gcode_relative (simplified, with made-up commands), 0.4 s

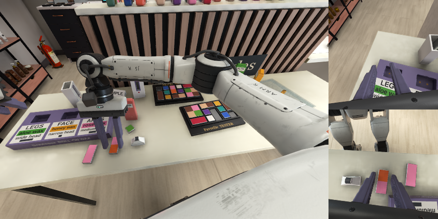R 392 69 26, -39 12 -91, 31 95 0, 41. L 591 352 117, 60 12 -79, 20 -98 0, 35. Base. Camera 144 -28 427, 62 -24 -74, -35 -94 0

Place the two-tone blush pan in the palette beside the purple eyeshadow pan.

T1 G91 G1 X-0.2 Y0.2 Z-2.4 A0.0 B0.0 C0.0 S24.0
